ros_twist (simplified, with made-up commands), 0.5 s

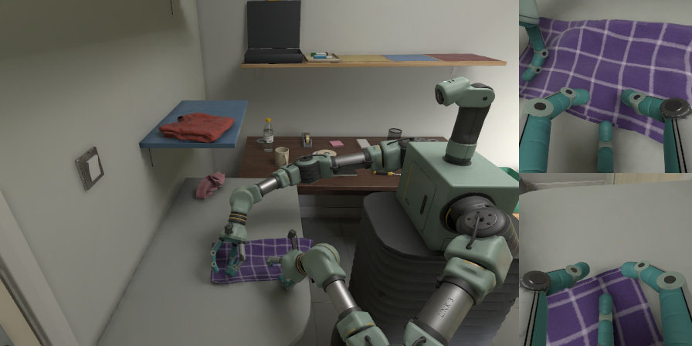R 676 89 817, 17 74 -65, 81 -47 -33, 45, tips 0 -30 147, 26 15 147, -26 16 147. L 505 68 813, 43 -56 -70, -67 -72 16, 45, tips 0 30 146, 26 -15 146, -26 -15 146. Base. Camera 521 768 1543, 5 -88 -48, -100 -5 -2

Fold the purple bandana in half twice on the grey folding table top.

right_twist: {linear: {x: -0.017, y: -0.019, z: 0.064}, angular: {x: 0.04, y: 0.00, z: -0.02}}
right_gripper: {position: 0.078}
right_thumb: {thumb_x: 0.000, thumb_y: -0.029, thumb_z: 0.000}
right_index: {index_x: 0.025, index_y: 0.016, index_z: 0.000}
right_middle: {middle_x: -0.029, middle_y: 0.013, middle_z: -0.001}
left_twist: {linear: {x: -0.005, y: 0.005, z: 0.054}, angular: {x: -0.06, y: -0.01, z: 0.00}}
left_gripper: {position: 0.083}
left_thumb: {thumb_x: 0.000, thumb_y: 0.030, thumb_z: 0.000}
left_index: {index_x: 0.025, index_y: -0.014, index_z: 0.000}
left_middle: {middle_x: -0.037, middle_y: -0.022, middle_z: -0.004}
cmd_vel: {linear: {x: 0.000, y: 0.000}, angular: {z: 0.000}}
